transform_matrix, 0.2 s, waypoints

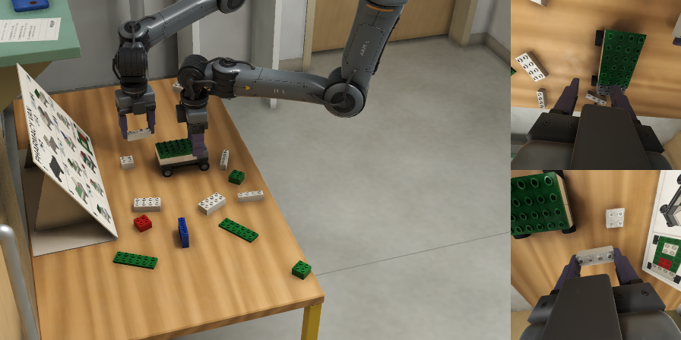R 530 -97 67, 1 0 -100, 100 7 1, 62. L 403 30 89, 0 -1 -100, -8 -100 1, 61. Base. Camera 751 1492 1183, -26 -74 -62, -95 31 3
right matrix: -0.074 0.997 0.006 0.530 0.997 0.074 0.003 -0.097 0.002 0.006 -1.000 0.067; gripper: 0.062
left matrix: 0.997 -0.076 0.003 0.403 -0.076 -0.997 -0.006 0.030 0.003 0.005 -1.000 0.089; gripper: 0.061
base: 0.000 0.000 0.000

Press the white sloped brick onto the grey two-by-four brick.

right matrix: 0.280 0.960 0.007 0.497 0.960 -0.280 0.001 -0.076 0.002 0.006 -1.000 0.087; gripper: 0.050
left matrix: 0.980 -0.197 -0.005 0.386 -0.197 -0.980 -0.001 0.087 -0.005 0.002 -1.000 0.091; gripper: 0.053
